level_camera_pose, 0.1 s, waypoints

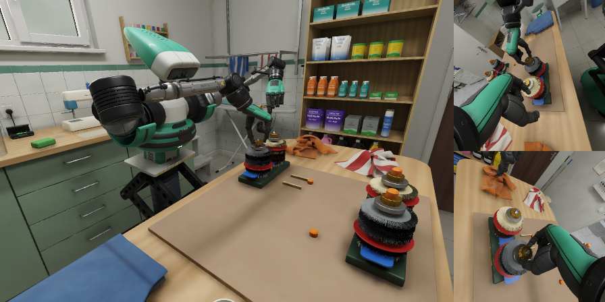R 105 241 751, 0 100 -1, 98 0 21, 16, tips 14 25 125, 16 68 125, 7 44 63, -10 42 57, -22 41 51. L 181 184 960, 0 100 0, 23 0 97, 28, tips 15 -17 124, 15 -76 125, 6 -44 74, -10 -41 66, -22 -39 60. Base. Camera 413, -1 35 94, 100 3 0
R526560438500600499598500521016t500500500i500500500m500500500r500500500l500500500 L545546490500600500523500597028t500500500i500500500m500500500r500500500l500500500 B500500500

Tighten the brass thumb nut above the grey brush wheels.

R527560438501600500577500436002t503518496i502486496m500501499r499501499l500501499 L545546490500600500522500597028l501500499
